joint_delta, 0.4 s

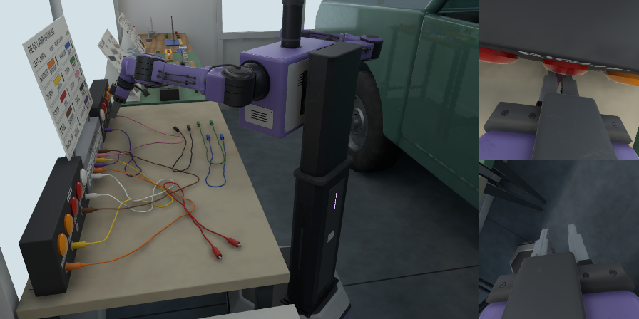R joints 94 110 93 136 -72 -87 53, 397 -412 119, 43 0 -90, -1 -100 -1, 30. L joints 96 22 68 57 -77 -89 115, 702 257 47, 31 37 -88, 77 -64 0, 12. Torso joints 712. Base. Camera -648 1110 626, 56 -69 -46, -78 -63 0

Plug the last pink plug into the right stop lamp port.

R500501500500500501498500 L509503490525490497525511 B500500501
